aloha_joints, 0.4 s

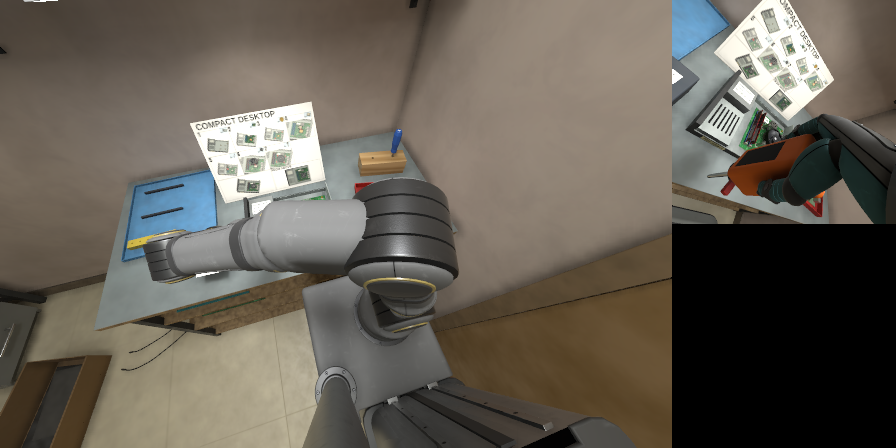R joints -86 7 -18 113 -37 73 99, 277 271 255, -6 -18 -98, 94 -33 0, 36, tips 14 13 105, 18 62 105, 4 62 105. Torso joints 589. Base. Camera 3 141 744, 48 -14 -86, -28 -96 0
[-1.510, 0.121, -0.322, 1.970, -0.645, 1.283, 1.724, 0.45, 0.014, 0.013, 0.105, 0.018, 0.062, 0.105, 0.004, 0.062, 0.105, 0.589, 0.000, 0.000, 0.000]

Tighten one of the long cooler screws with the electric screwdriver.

[-1.322, 0.049, -0.459, 2.046, -0.748, 1.102, 1.519, 0.26, 0.016, 0.041, 0.097, 0.017, 0.044, 0.101, 0.003, 0.053, 0.102, 0.589, 0.000, 0.000, 0.000]
